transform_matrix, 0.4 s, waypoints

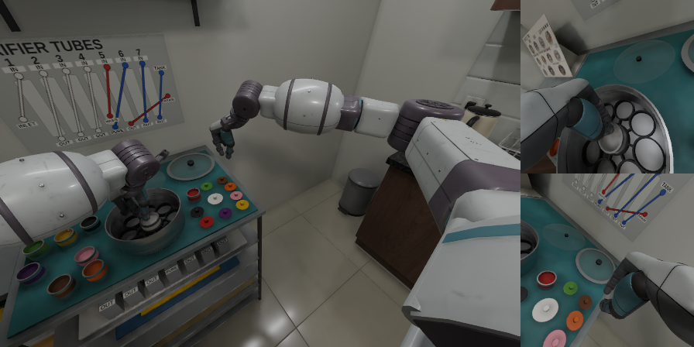R 786 -372 1003, 0 1 -100, 99 15 0, 4, tips 21 41 153, 24 76 155, 8 54 93. L 772 -35 907, -11 -5 -99, -77 -63 12, 0, tips 21 -47 153, 25 -69 155, 9 -56 79. Base. Camera 196 -55 1420, 60 -50 -62, -64 -77 0
right matrix: -0.155 0.988 0.002 0.786 0.988 0.155 0.006 -0.372 0.005 0.003 -1.000 1.003; gripper: 0.004; thumb: 0.021 0.041 0.153; index: 0.024 0.076 0.155; middle: 0.008 0.054 0.093
left matrix: 0.629 -0.769 -0.111 0.772 -0.776 -0.628 -0.051 -0.035 -0.030 0.118 -0.993 0.907; gripper: 0.000; thumb: 0.021 -0.047 0.153; index: 0.025 -0.069 0.155; middle: 0.009 -0.056 0.079
base: 0.000 0.000 0.000

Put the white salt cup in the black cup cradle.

right matrix: -0.155 0.988 0.003 0.786 0.988 0.155 0.006 -0.372 0.005 0.003 -1.000 1.003; thumb: 0.021 0.040 0.154
left gripper: 0.003; thumb: 0.021 -0.041 0.153; index: 0.024 -0.076 0.155; middle: 0.009 -0.053 0.084
